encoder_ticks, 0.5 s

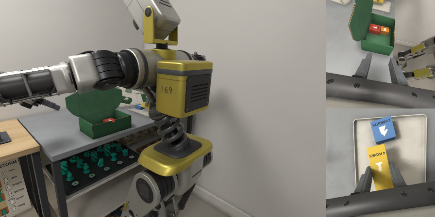R joints 93 66 -115 91 -96 47 17, 517 -379 862, 37 7 -93, 19 -98 0, 38. L joints 61 70 -65 91 -46 73 -80, 438 245 982, 0 -82 -57, -100 0 0, 40. Torso joints 411. Base. Camera -428 494 1217, 65 -71 -29, -73 -68 3
3104,2797,745,3081,954,2581,2246,38,2746,2839,1309,3086,1529,2877,1136,40,411,0,0,2048

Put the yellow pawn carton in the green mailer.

3202,2792,745,3267,975,2662,2191,0,2750,2840,1310,3087,1529,2880,1141,40,408,0,0,2048
